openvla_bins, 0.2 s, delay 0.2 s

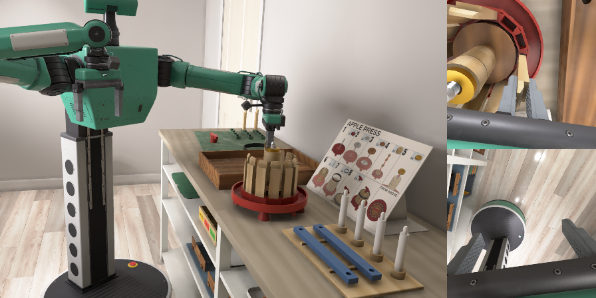R -333 -94 1113, -5 97 26, -64 17 -75, 110. L 154 -5 1402, -5 97 25, -3 -26 97, 13. Base. Camera 530, 5 -97 -26

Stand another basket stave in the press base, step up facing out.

128 128 128 128 128 128 255 128 128 128 128 128 128 0 128 128 128
